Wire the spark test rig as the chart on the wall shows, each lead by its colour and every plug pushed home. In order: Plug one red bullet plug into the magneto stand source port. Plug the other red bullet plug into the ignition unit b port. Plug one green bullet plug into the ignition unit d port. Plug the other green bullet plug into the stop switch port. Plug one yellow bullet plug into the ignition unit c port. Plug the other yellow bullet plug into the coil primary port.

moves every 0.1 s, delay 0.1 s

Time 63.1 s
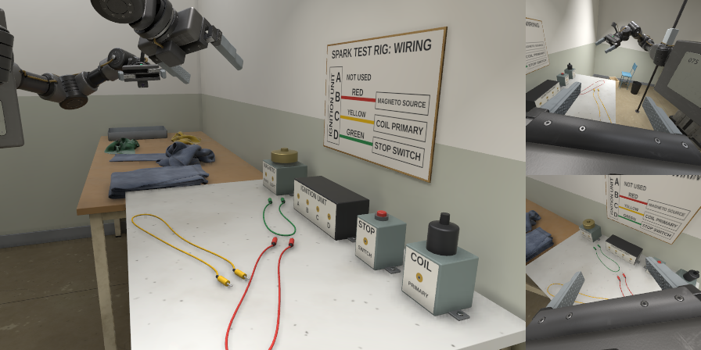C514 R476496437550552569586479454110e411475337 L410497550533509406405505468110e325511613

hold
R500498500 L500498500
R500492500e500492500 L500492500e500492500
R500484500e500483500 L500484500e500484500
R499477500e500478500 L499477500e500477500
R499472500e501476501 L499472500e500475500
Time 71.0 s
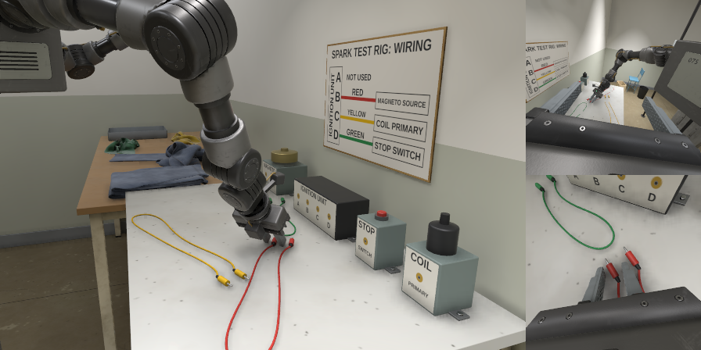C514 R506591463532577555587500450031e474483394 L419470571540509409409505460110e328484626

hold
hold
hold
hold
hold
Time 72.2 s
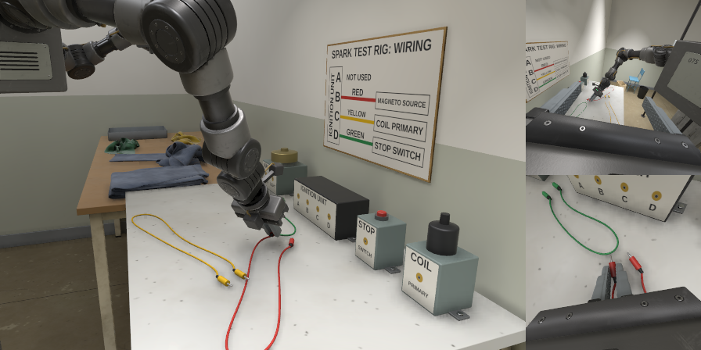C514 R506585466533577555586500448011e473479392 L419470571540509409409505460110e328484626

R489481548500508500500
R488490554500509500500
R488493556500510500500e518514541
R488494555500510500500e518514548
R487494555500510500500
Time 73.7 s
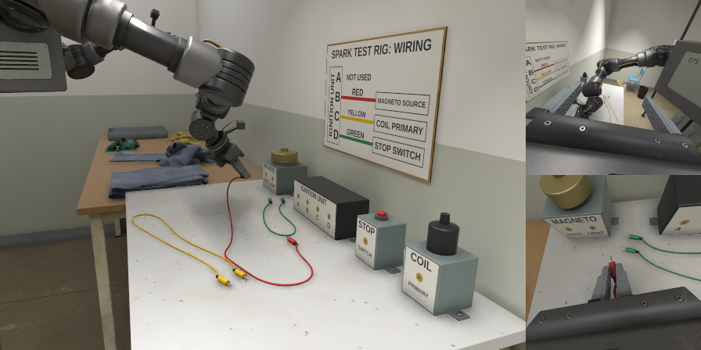C514 R486572545555577533551500414011e478499466 L419470571540509409409505460110e328484626

R484501555500510500500
R487504552500510500500
R500513543500509500500
R515521530500507500500
R526520518
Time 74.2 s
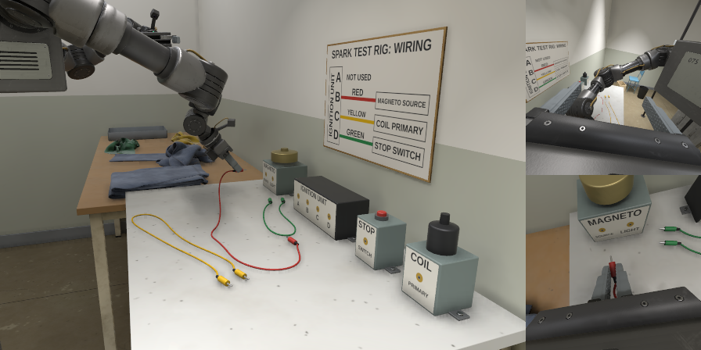C514 R480575571560577522536499407011e461502497 L418470571540509409409505460110e328484626

R527512511501501500500
R522505506
R514501503
R508500502
R505500501
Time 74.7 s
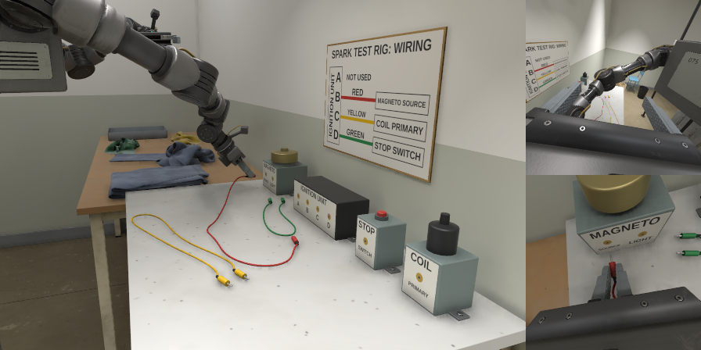C514 R490580577560577520532500405011e456501503 L419470571540509409409505460110e328484626

hold
R502500500
hold
hold
hold
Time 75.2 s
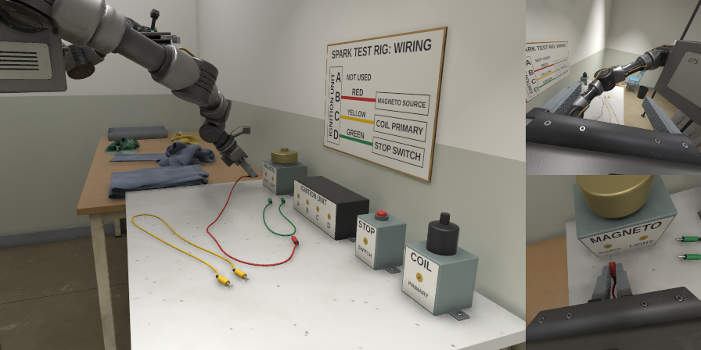C514 R492581577560577521533500405011e456500503 L419470571540509409409505460110e328484626

R505499502
R511499505
R513499505
R511499504
R509499503
R508499503
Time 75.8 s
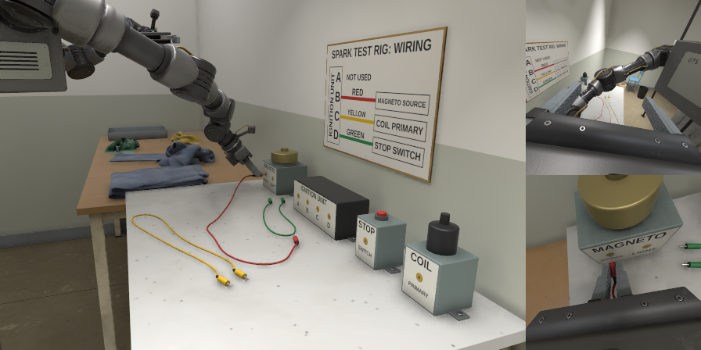C514 R496580579560577520532500405011e455499505 L419470571540509409409505460110e328484626

R507500502
hold
hold
hold
hold
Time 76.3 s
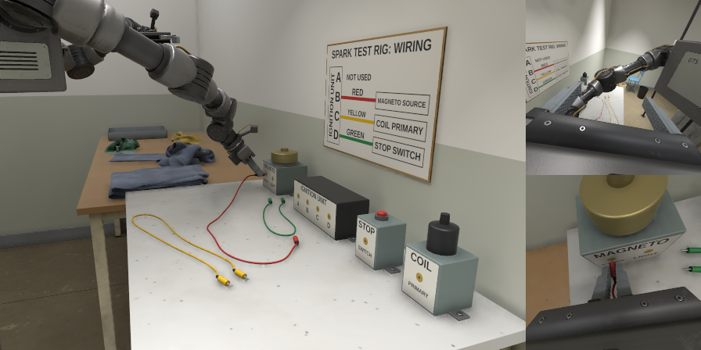C514 R498580580560577520533500405011e454499507 L418470571540509409409505460110e328484626

R506500501
R509500502
R510500503
R511500503
R511500503
hold
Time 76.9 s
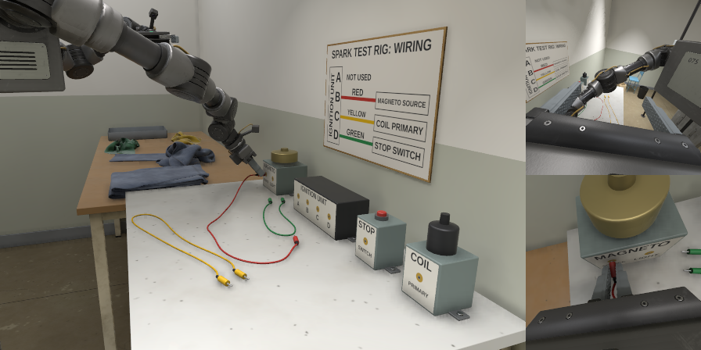C514 R499580580559578520533500406011e452499508 L418470570540509409409505460110e328484626

hold
hold
hold
R503500500
R499500499
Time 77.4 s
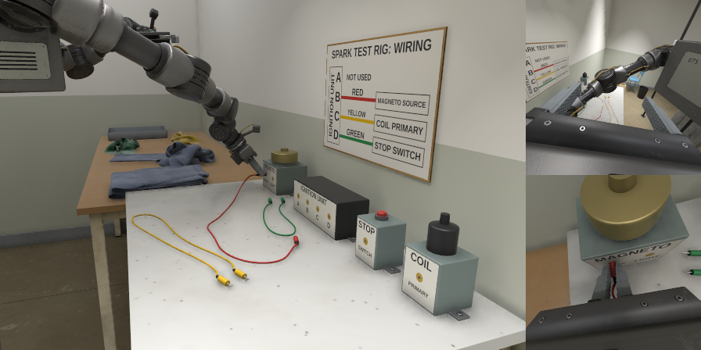C514 R499580580559578520533499406011e452499508 L418470570540509409409505460110e328484626

R498500499
hold
hold
hold
hold
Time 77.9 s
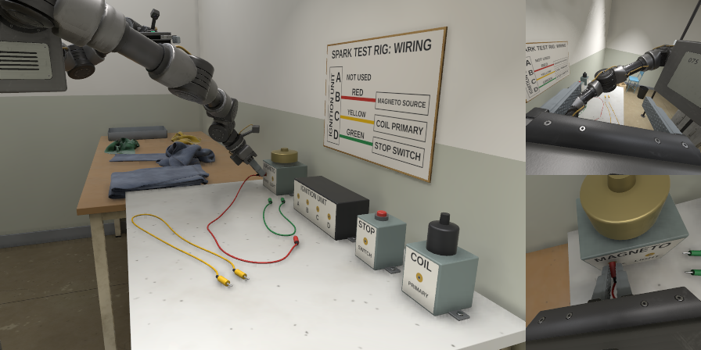C514 R499580580560577521533500406011e453499507 L419470571540509409408505460110e328484626

R498500498500500500520
hold
hold
hold
R500499500
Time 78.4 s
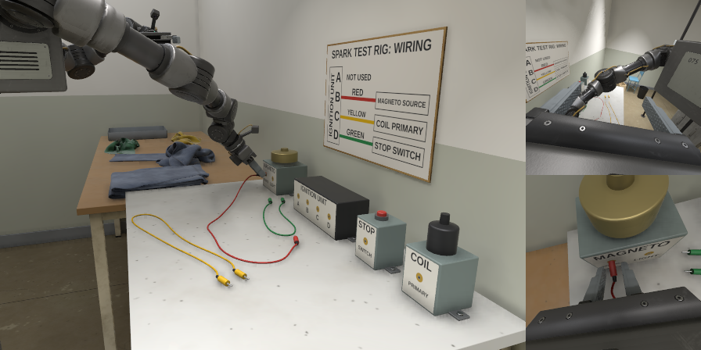C514 R499580580561577521533500406031e454499506 L419470571540509409409505460110e328484626

hold
R498496499
R493488497
R489480489500499501500
R487476477500498502500
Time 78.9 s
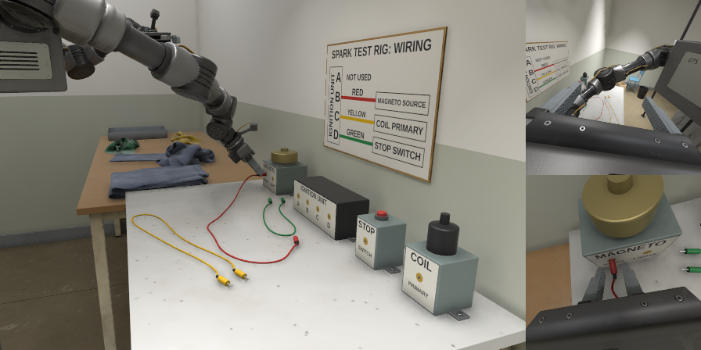C514 R497577579560577521533500406031e455498505 L419470571540509409409505460110e328484626

R492481462500496504500
R500492451500493506500
R507502445499492507500
R509506443499492507500
R508505443500492506500
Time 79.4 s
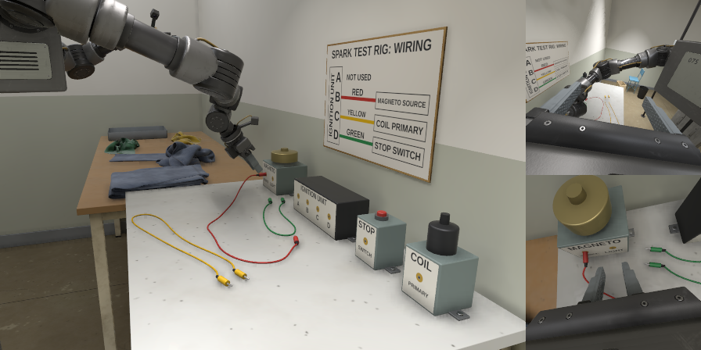C514 R496572558552581527542503409031e473496483 L419470571540509409409505460110e328484626

R508504443500492505500
R508502444501491504500
R509502444501491503500
R509501443502491503500e509486432
R510500444502491502500
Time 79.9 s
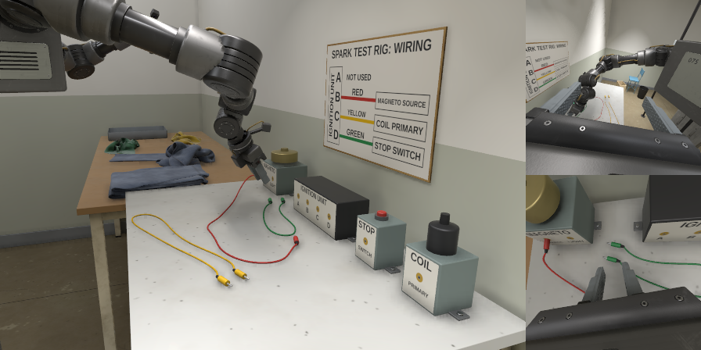C514 R500573530542584534555507417031e484493450 L419470571540509409409505460110e328484626

R510500445502491501500
R510501445502490500500
R510500445502490499500
R511499445502490498500
R511500445502489497500
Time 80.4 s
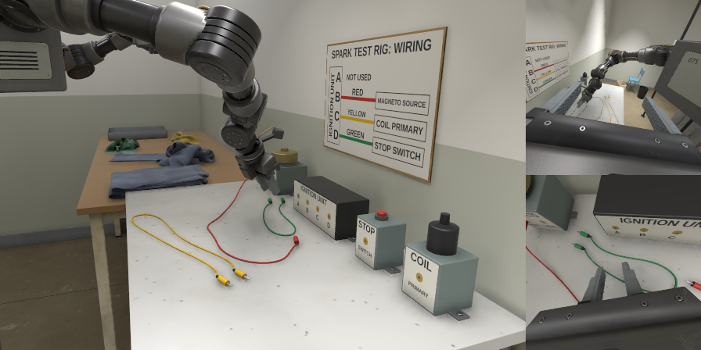C514 R505573502535583543568510427031e483486418 L419470571540509409409505460110e328484626

R511502444502488496500
R511503445502487496500
R511503446502487495500
R511504447501487495500
R510506448501486494500
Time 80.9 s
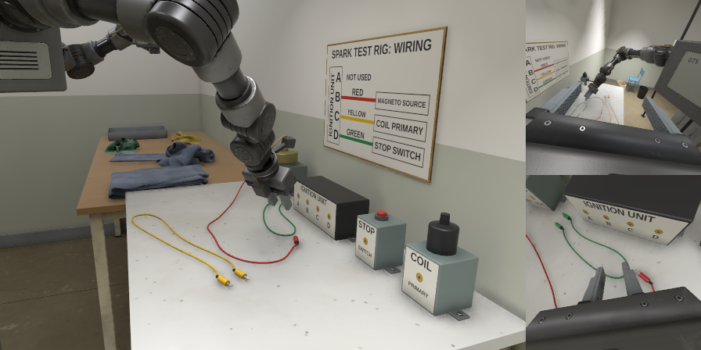C514 R511574474531579553582506443031e475478394 L419470571540509409409505460110e328484626

R509506456501487495500
R506504470501491496500
R504503482500495498500
R502502490500497499500
R501500495
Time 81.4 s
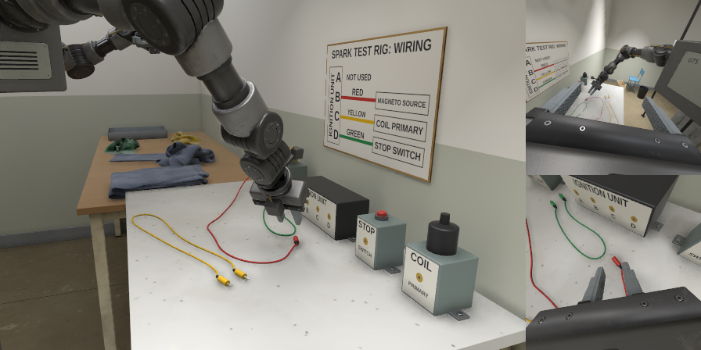C514 R515576457526577558591501458031e470474386 L419470571540509409409505460110e328484626

R500500497500499499500
hold
hold
hold
hold
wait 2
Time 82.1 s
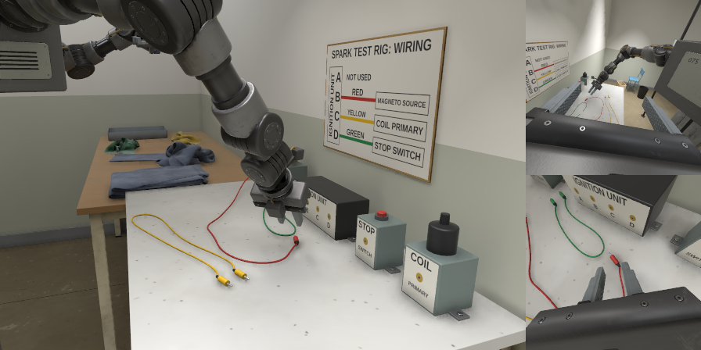C514 R515576456526576559591500459031e469474385 L419470571540509409409505460110e328484626

hold
R500500501
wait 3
R503506505500498500500
R506514511500496500500
R509523518500494500500
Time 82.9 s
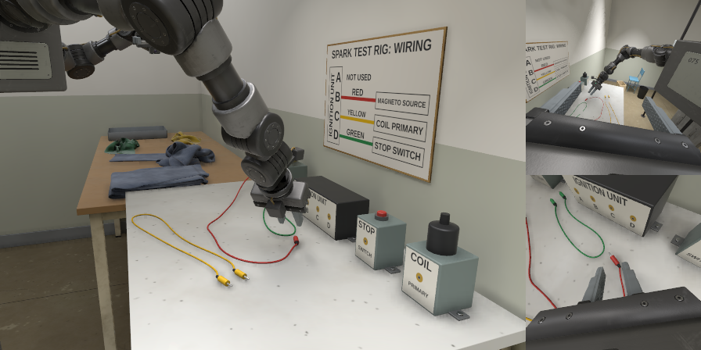C514 R515577457526576559592500460031e470475386 L419470571540509409409505460110e328484626

R510528520500493500500
R508527515e511521526
R504522508499498500500e507515519
R501513503
R498508500
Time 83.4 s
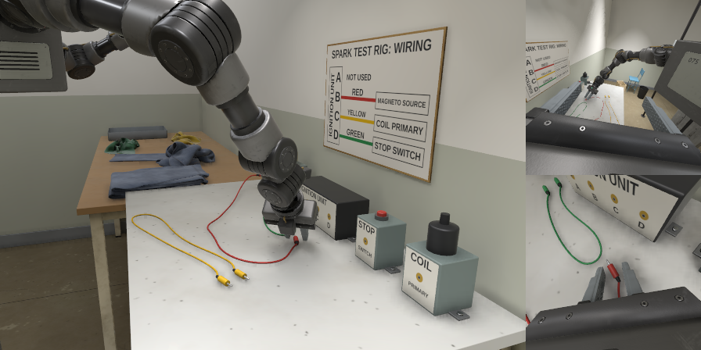C514 R520589465521577561595500468031e475485397 L419470571540509409409505460110e328484626

hold
R500501500
hold
R500501500500500500469
hold
hold
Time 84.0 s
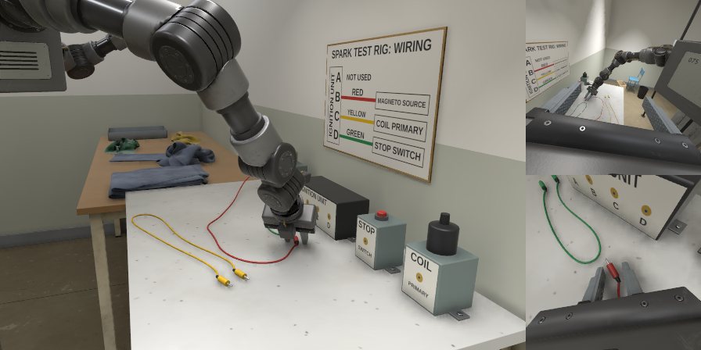C514 R519591465521577561595500468026e475487398 L419470571540509409409505460110e328484626

hold
hold
hold
hold
hold
R501491501500501500500
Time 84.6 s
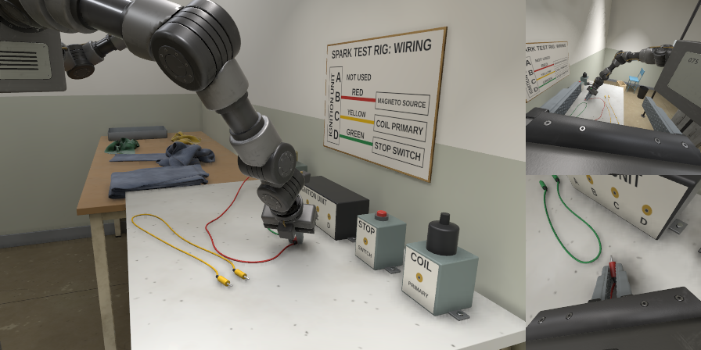C514 R519591465521577561595500468011e475487398 L418470571540509409409505460110e328484626

R500480503500502500500
R499466508500505500500
R496459513500509500500
R496465519500514500500
R496479524500517500500
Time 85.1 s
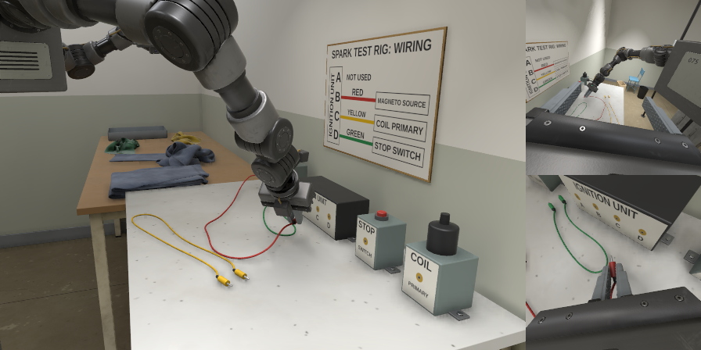C514 R518578468527577558591500459011e474479393 L419470571540509409408505460110e328484626

R496489526500519500500
R496492526500520500500
R496494525500520500500
R494495525500520500500
R493497524500520500500
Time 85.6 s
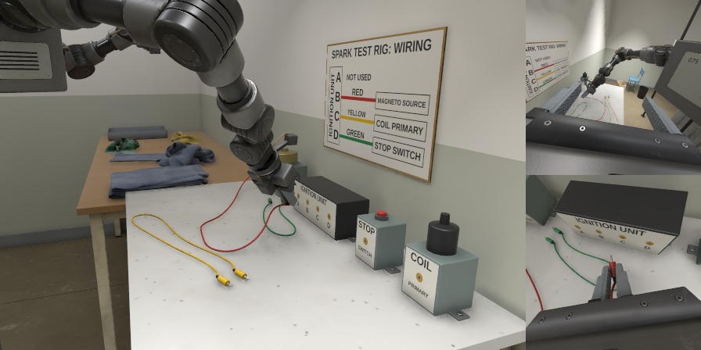C514 R516572481544577546572500431011e476480397 L419470571540509409409505460110e328484626

R492498524500520500500
R492501524500520500500e511514533
R493504523500520500500e511515539
R496511522500518500500
R500518518499516500500
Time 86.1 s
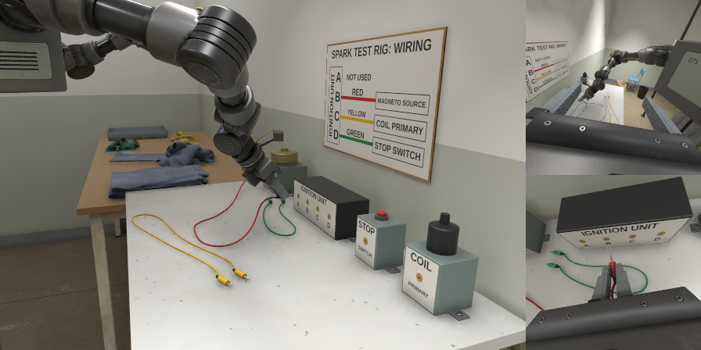C514 R512573493557577529544501410011e481487412 L419470571540509409409505460110e328484626

R508519513499510500500
R515516509499505500500
R516509505500502500500
R511503503
R507499502
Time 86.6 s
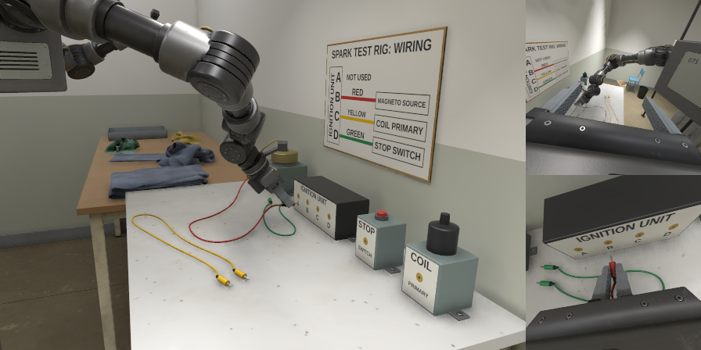C514 R518580498561577520532500405011e482494425 L419470571540509409409505460110e328484626

R504499502
hold
hold
hold
hold
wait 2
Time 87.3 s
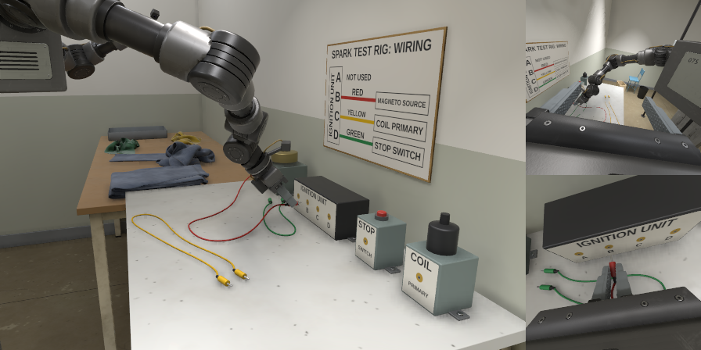C514 R519580499561577521532500405011e482494426 L419470571540509409409505460110e328484626

R500500499
hold
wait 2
R505500502
R510499504
R511499505
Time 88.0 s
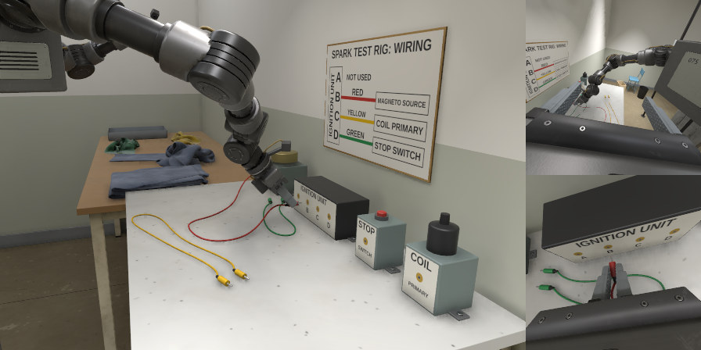C514 R520580499561577521532500405011e482494426 L419470571540509409409505460110e328484626

R510500504
R509500504
R508499503
R506498501
hold
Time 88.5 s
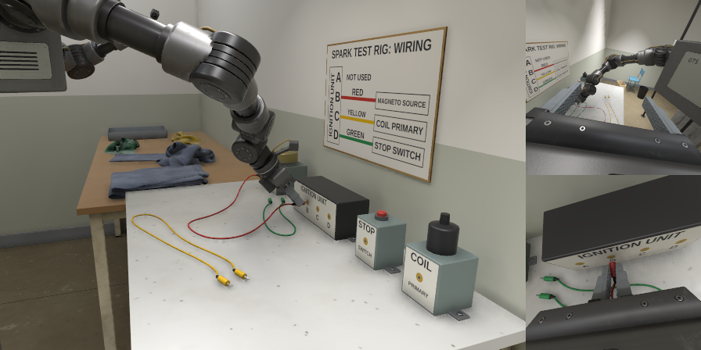C514 R524580501560577521533500405011e482494428 L419470571540509409409505460110e328484626

hold
R507499501
R509499502
R510499502
R511499503
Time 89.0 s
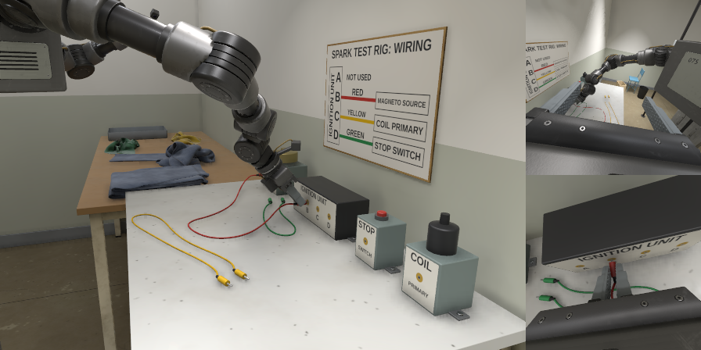C514 R525580501560578521533500406011e483494429 L418470571540509409409505460110e328484626

hold
hold
hold
hold
R502499500
